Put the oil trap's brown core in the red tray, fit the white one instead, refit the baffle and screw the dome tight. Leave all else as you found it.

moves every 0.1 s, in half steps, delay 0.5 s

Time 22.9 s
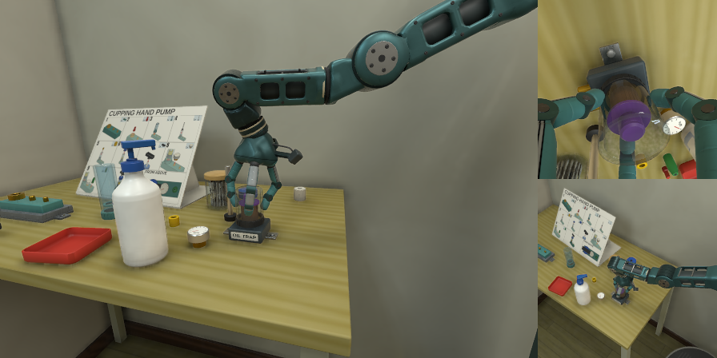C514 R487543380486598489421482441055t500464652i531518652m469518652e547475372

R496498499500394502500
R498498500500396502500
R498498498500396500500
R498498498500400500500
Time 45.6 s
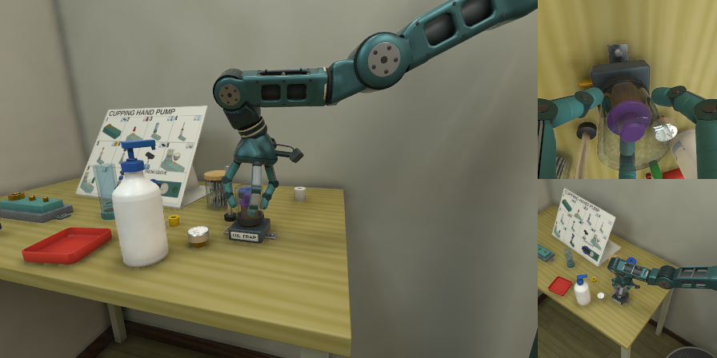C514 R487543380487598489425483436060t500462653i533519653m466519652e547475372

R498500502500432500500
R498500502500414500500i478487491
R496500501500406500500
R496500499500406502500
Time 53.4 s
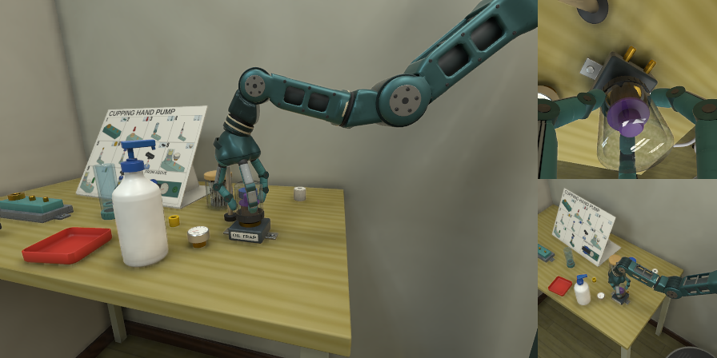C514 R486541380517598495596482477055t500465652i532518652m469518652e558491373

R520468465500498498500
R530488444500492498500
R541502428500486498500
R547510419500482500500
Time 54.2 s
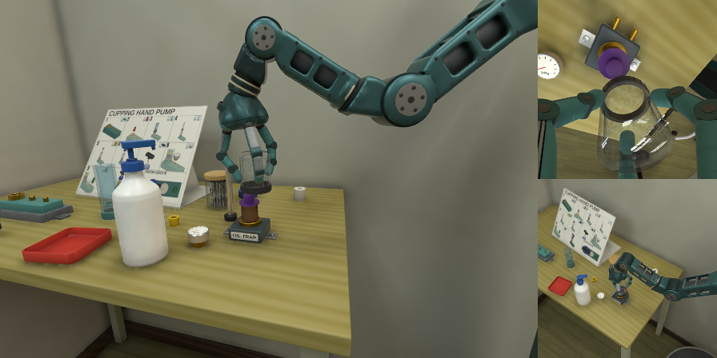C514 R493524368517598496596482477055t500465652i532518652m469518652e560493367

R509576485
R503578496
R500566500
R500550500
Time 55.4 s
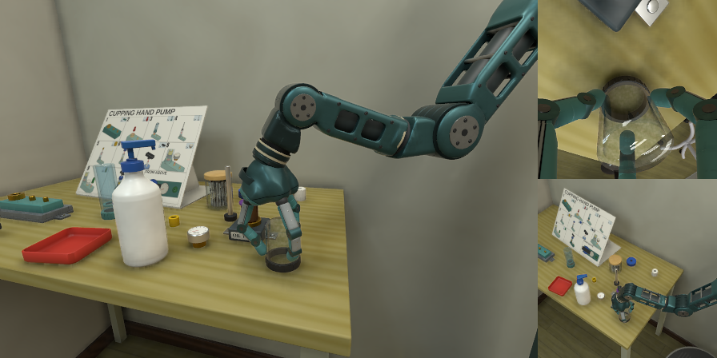C514 R503553351518598498598482490055t500465652i532518652m469518652e574504361

Rt500498500i501501500m499501500
Rt500498500i501501500m499501500
R498498500t500497500i502501500m498501500
R498482500t500496500i503502500m497502500
R500462500t500497500m498501500
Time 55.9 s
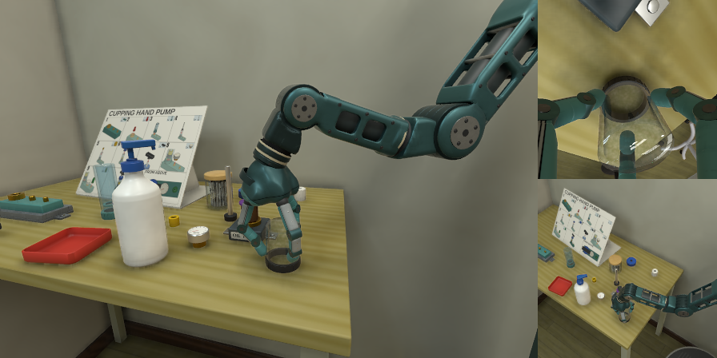C514 R503553351518598498598482490058t500464652i533519652m468519652e574504361

R500440500t500498500i501501500m498501500
R500426500t500499500
R497422506t500499500
R494430513502502502500t500499500i501500500
R485452528501506504500
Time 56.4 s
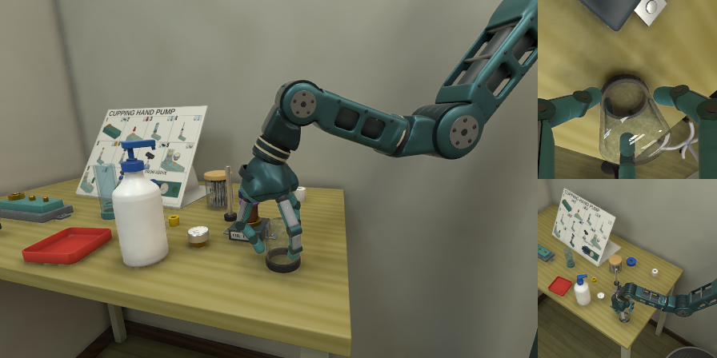C514 R503549351518598498598482490066t500459652i536521652m465520652e573504361

R476474544503510507500
R464490567504514511500
R455498581503518515500
R454502585501520514500
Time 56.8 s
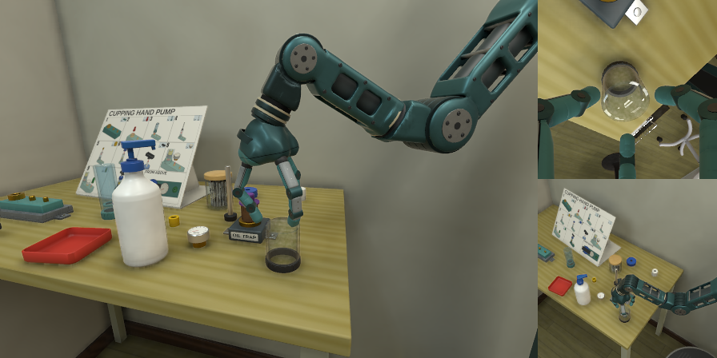C514 R502534352517598498598483490067t500458652i536521652m464521652e570501360

R458504578501518514500
R467504559502514511500
R479502539503510509500
R489500518
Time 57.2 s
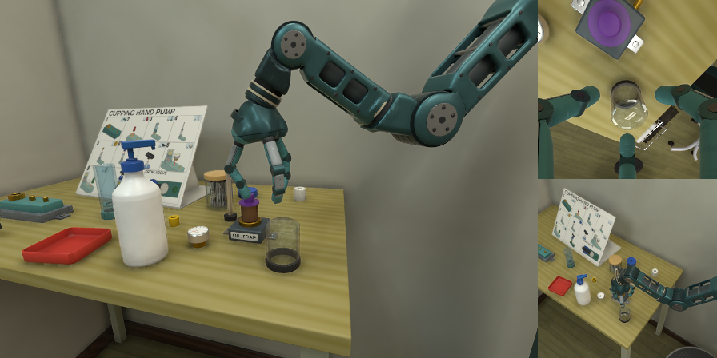C514 R496529363510599499598490481068t500458652i537521652m464521652e567499364

hold
hold
hold
R500516498t500505500i496497500m504497500
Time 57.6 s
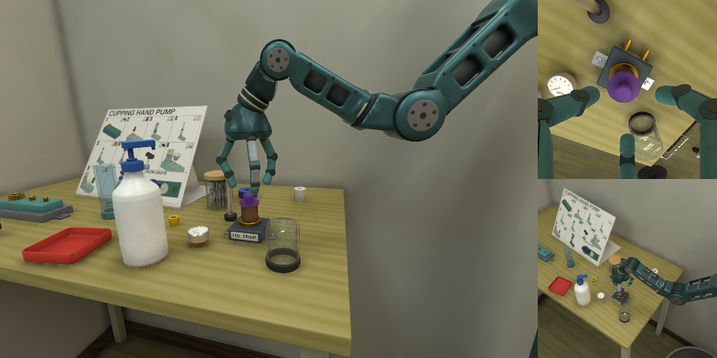C514 R487530378501600499595498469068t500458652i537521652m464521652e565497370

R500530498t500511500i491495500m509495500
R502534500t500512500i490494500m510494500
R500528500t500504500i497498500m503498500
R500518500t500505499i494496499m506496499
Rt500502500i499499500m501499500
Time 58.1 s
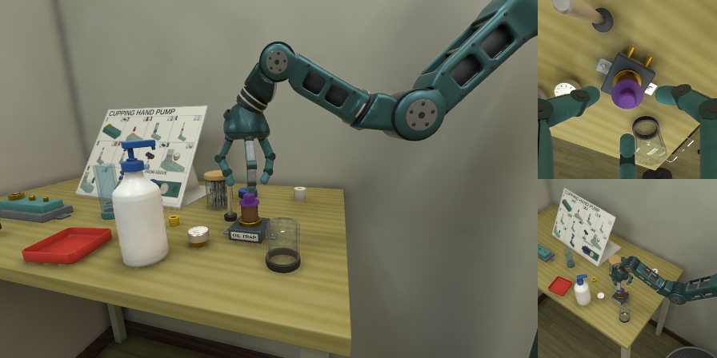C514 R486530380500600500595500468068t500458652i537521652m464521652e564497371

Rt500503500i497498500m503498500
Rt500503499i496497499m504497499
Rt500501501i499500501m501500501
Rt500504501i497498501m503498501
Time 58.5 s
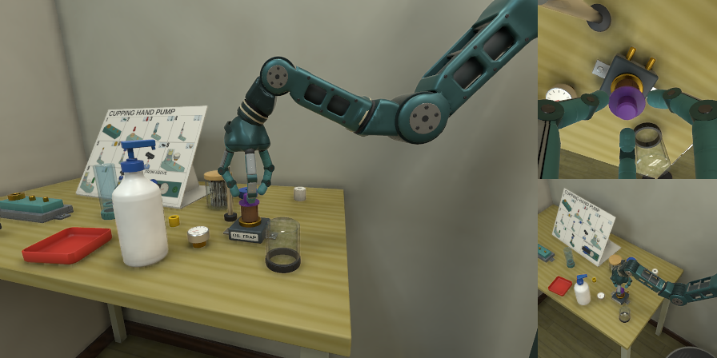C514 R486537380500600500595500468048t500468652i529517652m472516652e566499371

Rt500503501i497499501m503499501
Rt500505500i496498500m504498500
Rt500506500i495497500m505497500
Ri495497500m505497500
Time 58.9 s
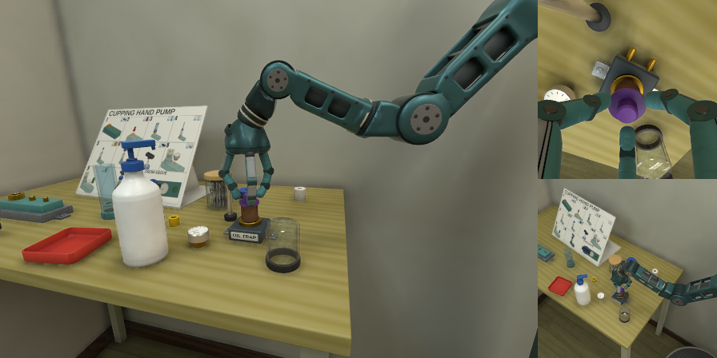C514 R487537380500600500595500468041t500472652i525515652m475514652e566499371

Rt500505500i495497500m505497500
Rt500506500i495497500m505497500
R500496500t500506500i495497500m505497500
R500484500t500502499i497498499m503498499
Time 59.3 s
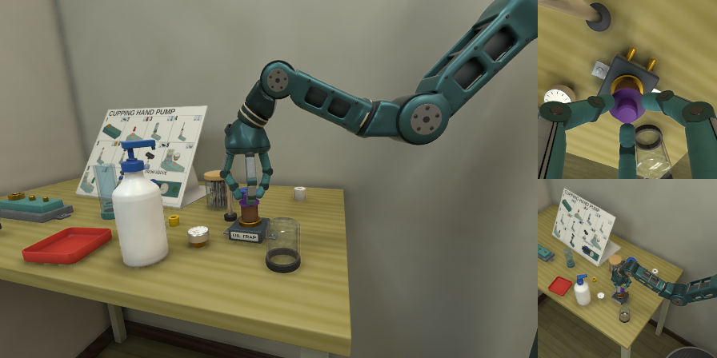C514 R487537380500600500595500468034t500476653i522513653m478512653e566499371

R502468500t500506496i492495495m508495495
R506454501t500510494i487493492m513492492
R514450500t500512494i486492492m514492492
R530464503500502500500t500511495
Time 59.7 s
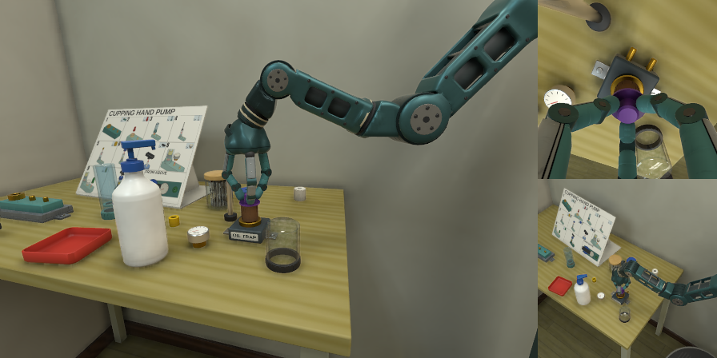C514 R486537380500600500595500468021t500482653i517510653m484510653e566499371

R548486504
R570504506500504498500
R584518507500504498500
R586530507500504498500
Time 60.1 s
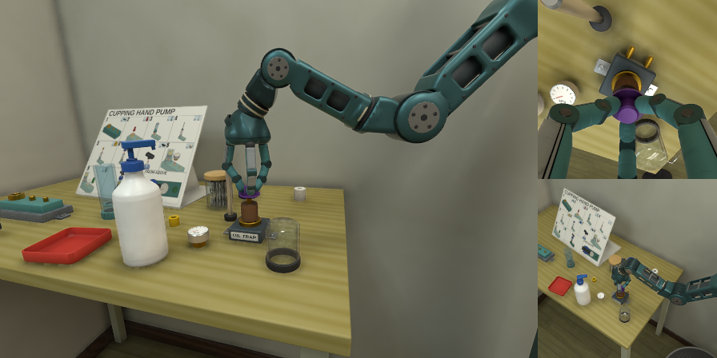C514 R487531380500600500595500468019t500483652i516509652m485509652e565498371

R578538508
R558552506500502500500
R538566503500502500500
R520576502500502498500
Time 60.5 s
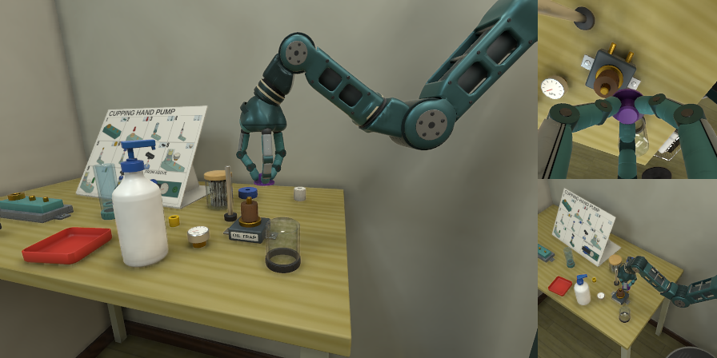C514 R497527380500600500594500466018t500483652i516509652m485509652e571503371

R506578501
R500564500
R500546500
R500532500
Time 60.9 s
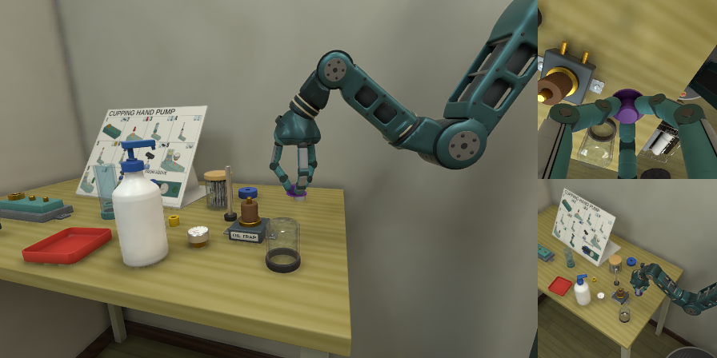C514 R515537382499600500593501464018t500483652i516509652m485509652e590513371

R500522500
R500510500
hold
R500500500
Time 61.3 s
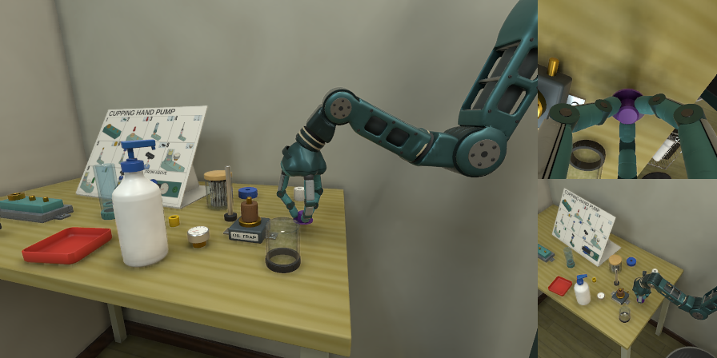C514 R516552382501600500593499464018t500483652i516509652m485509652e595515370

hold
Rt500508497i490494495m510494495
Rt500503499i497498499m503498499
Rt500499500i501500500m499500500
